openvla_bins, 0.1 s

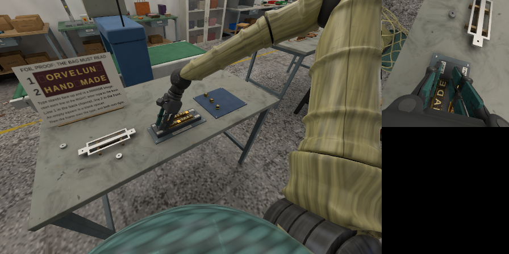R -134 -12 683, -41 80 44, -53 -60 60, 25. Base. Camera 543, 0 -70 -72

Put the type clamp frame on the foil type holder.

128 127 127 128 128 128 78 128 128 128
